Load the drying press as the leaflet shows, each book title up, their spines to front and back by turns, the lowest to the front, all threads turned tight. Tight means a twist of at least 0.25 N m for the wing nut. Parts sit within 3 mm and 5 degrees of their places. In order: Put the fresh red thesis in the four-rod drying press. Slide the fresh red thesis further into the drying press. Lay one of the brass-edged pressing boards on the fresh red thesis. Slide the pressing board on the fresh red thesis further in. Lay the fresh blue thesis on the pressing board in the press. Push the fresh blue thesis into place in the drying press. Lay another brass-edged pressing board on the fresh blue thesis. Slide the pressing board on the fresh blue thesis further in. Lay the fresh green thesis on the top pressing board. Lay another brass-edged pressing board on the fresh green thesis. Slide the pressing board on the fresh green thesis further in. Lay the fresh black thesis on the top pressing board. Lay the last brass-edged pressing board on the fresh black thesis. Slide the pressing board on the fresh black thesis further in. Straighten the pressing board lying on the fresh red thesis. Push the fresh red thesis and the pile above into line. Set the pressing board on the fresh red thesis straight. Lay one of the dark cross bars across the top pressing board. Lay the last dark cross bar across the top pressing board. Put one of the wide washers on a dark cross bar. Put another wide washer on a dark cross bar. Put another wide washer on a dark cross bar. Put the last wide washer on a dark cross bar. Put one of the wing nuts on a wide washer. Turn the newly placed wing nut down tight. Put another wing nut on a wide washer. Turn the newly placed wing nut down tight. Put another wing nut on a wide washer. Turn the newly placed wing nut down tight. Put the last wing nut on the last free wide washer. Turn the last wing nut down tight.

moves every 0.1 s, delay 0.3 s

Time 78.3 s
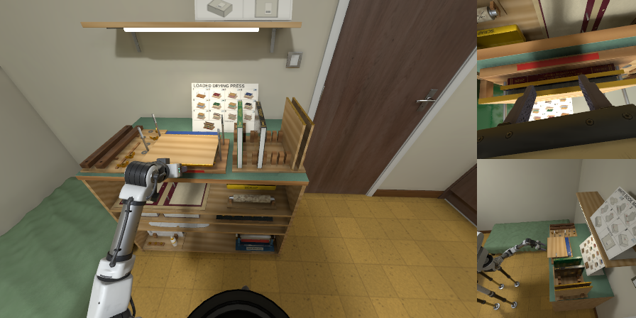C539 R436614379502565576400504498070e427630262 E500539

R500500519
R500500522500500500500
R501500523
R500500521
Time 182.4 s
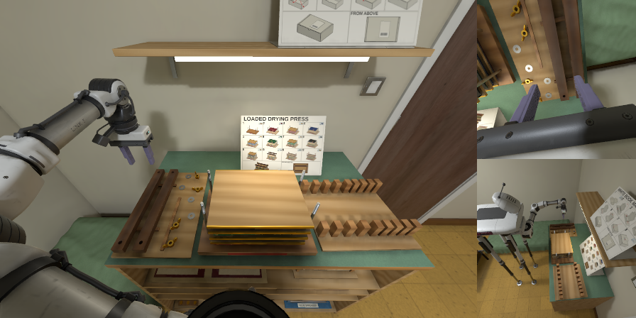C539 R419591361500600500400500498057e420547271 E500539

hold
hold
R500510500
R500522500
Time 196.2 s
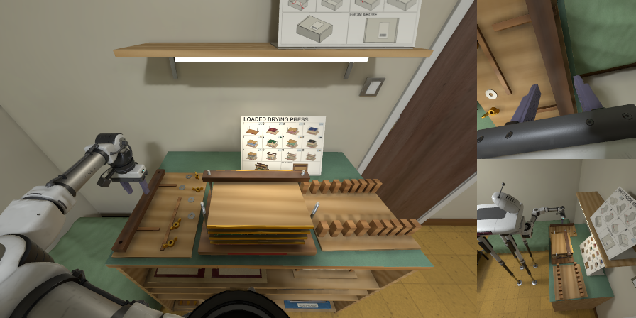C539 R401631361501600499400501501056e414569272 E500539

R500524500
R500514500
hold
hold
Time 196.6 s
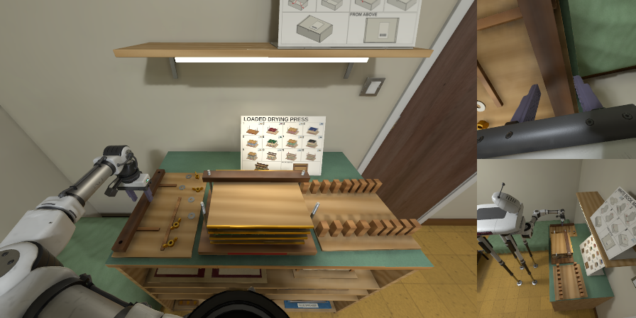C539 R402642361501600499400501501056e414575272 E500539

hold
R500500500500500500460
R500500500500500500460
R500500500500500500460
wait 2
R500500500500500500460
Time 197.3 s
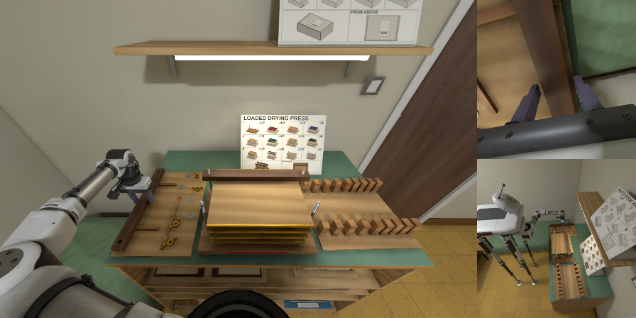C539 R402645361501600499400501501056e414576272 E500539

R500500500500500500490
R500500500500500500490
R500500500500500500490
hold
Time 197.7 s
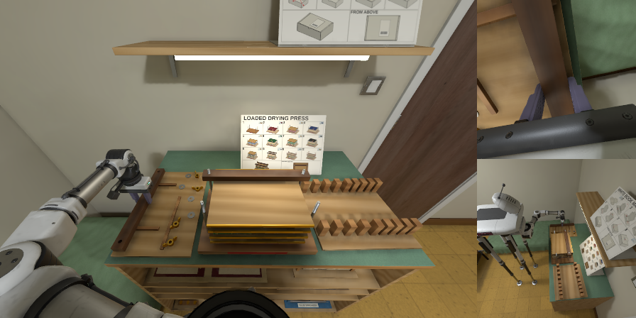C539 R402645361501600499400501501038e414576272 E500539

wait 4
R500488500
R501474500
R501456500
R503445500e502473499
R506437498500501500500e504465497
R512435496500503500500e504467495
R523440491500507500500e504469490
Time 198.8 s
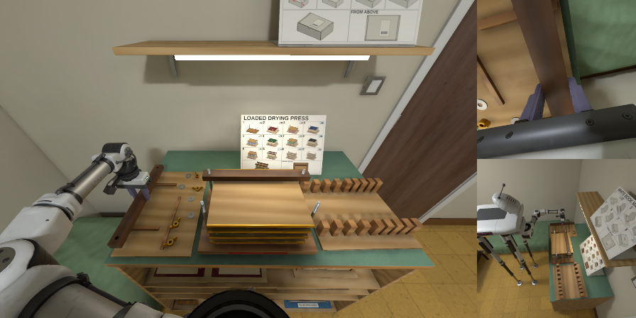C539 R402636361501600499400501501038e414572272 E500539

R535447486500511499500e503472485
R546458481500515499500e502477481
R553466479500518499500e501483480
R558473477500521500500e502484483
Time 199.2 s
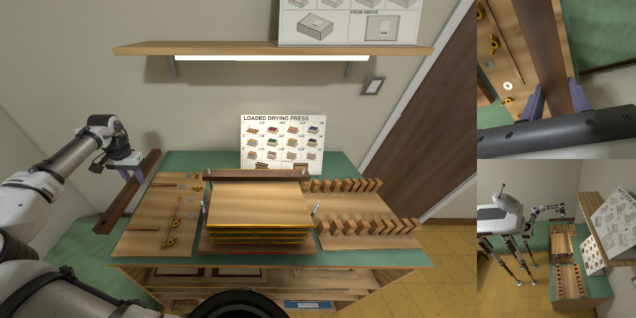C539 R407611359500600500400500505038e415559270 E500539

R560478477500522499500e502488487
R562482477499524499500e502491492
R563486478499526499500e502494498
R564491480500529499500e502497504
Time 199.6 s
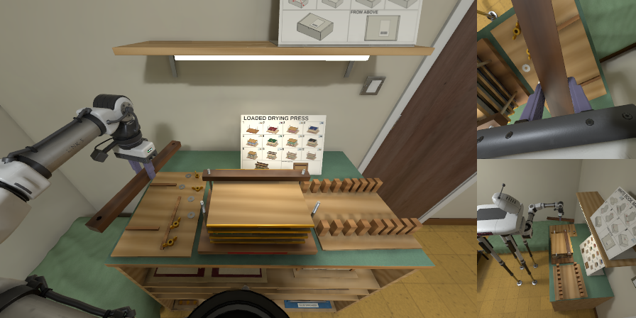C539 R427596351500600500404500529038e416551262 E500539

R565495481500530499500e501500510
R566499481500531499500e502502517
R567502482500532499500e504502523
R567504482500533499500e506502529
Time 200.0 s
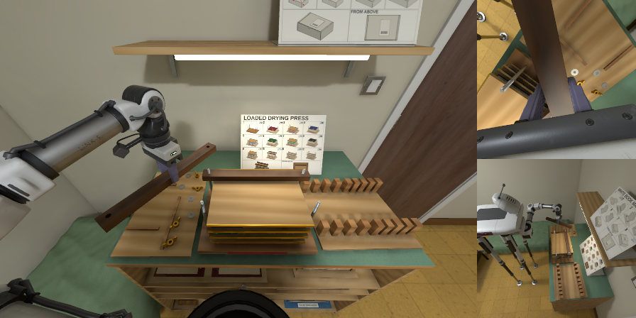C539 R452590342500600500421501561038e417547260 E500539

R567503482500533499500e509501535
R567503483500533499500e513500541
R566504484500531499500e518498545
R562506488500523499500e523494545
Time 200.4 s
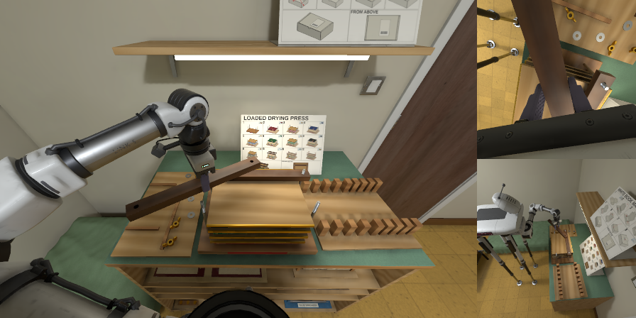C539 R478591334500600500455501589038e418548269 E500539

R556508492500514499500e525492542
R544509496499507499500e523493534
R531507499e518493523
R516504501500500499500e509497511
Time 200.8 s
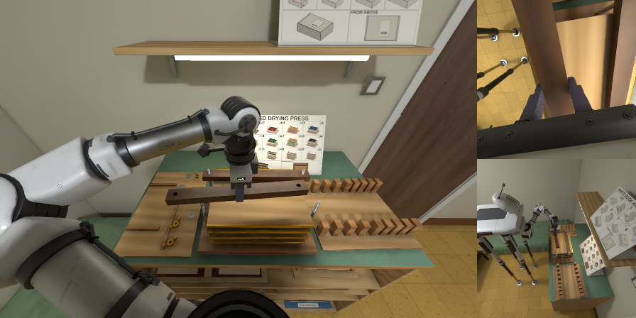C539 R504592328500600500494500600038e425546286 E500539

hold
hold
hold
R500501500
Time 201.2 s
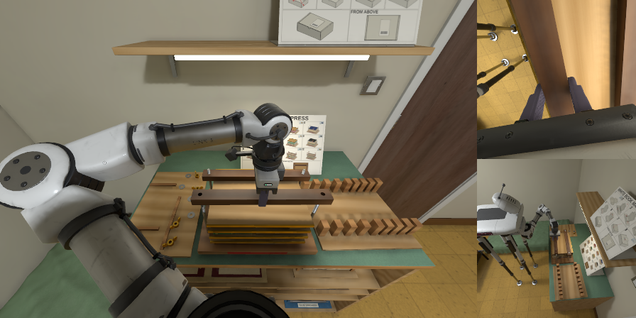C539 R518595327501600499501501600038e433543296 E500539

R499503500500500501500e499508505
R498504499e499513507
R498505500500500501500e500514508
R499505500e499511505
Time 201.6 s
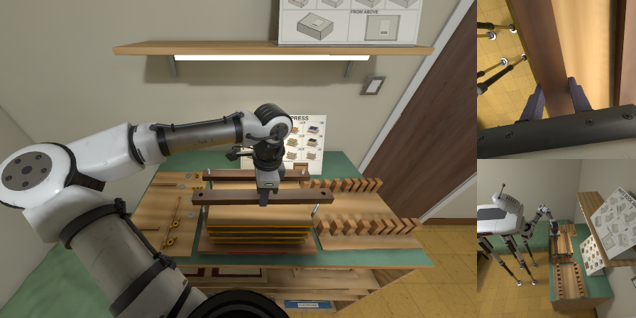C539 R518595327501600499500501600038e433544296 E500539

R500505500
R500505500
R500505500
R500506500
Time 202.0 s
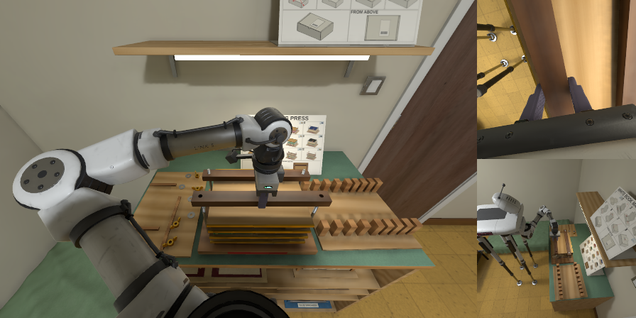C539 R517598327500600499500501600038e432549299 E500539

R500506500
R500505500
R500505500
R500505499
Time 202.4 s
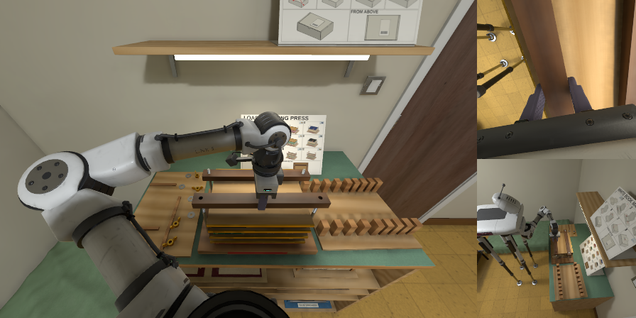C539 R517600327500600499500501600038e432550299 E500539

R500505499
R500505500
R500505500
R500505500
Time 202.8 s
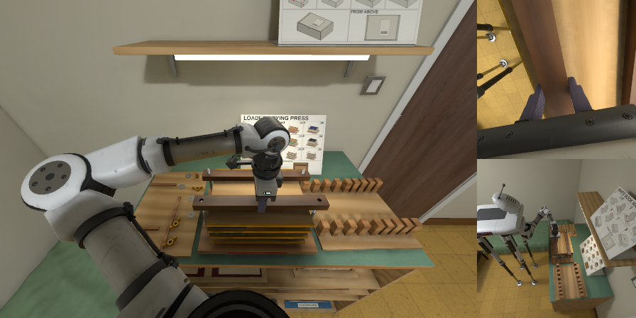C539 R517603327500600499500501600038e432551299 E500539

R500505500
R500505500
R500505500
R500505500
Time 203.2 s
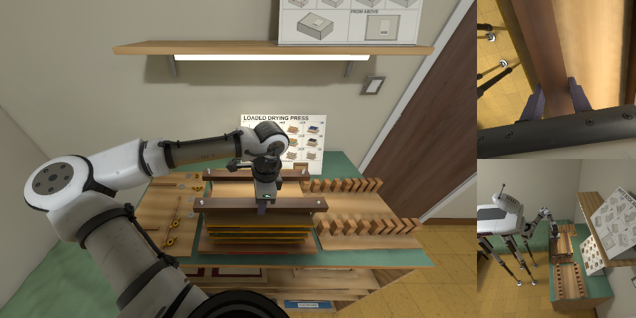C539 R517605327500600499500501600038e431553300 E500539

R500505500
R500505500
R500506500e500499500
R500505500
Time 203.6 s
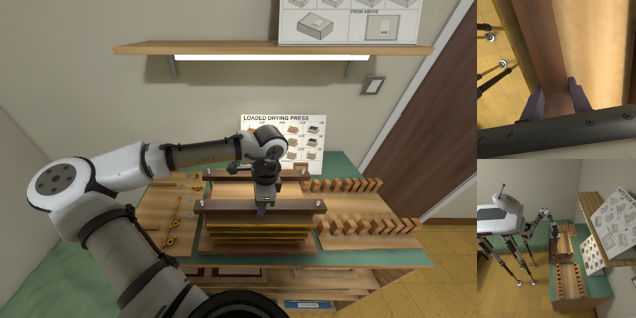C539 R517607327500600499500501600038e431554300 E500539

R500499500
hold
hold
hold
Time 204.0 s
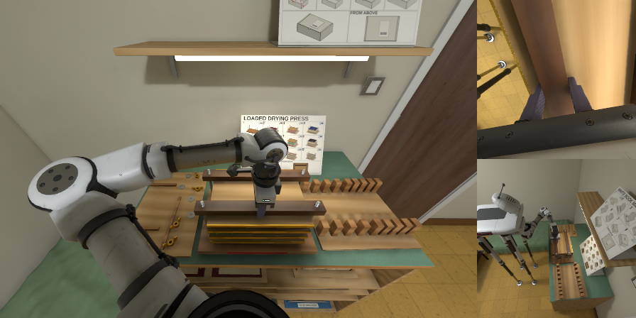C539 R517609328499600500500500600038e431554301 E500539

hold
hold
R500500500500500500518
hold
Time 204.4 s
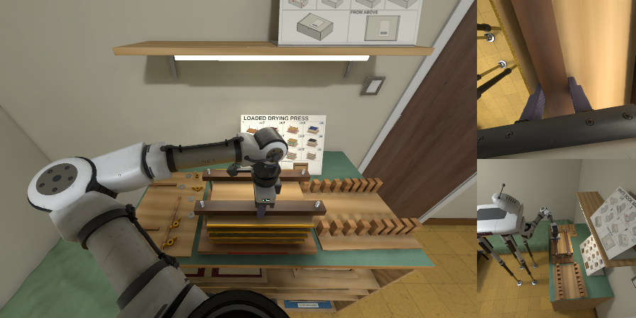C539 R517609327500600499500501600038e431554300 E500539

hold
hold
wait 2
R500493500
R500482500
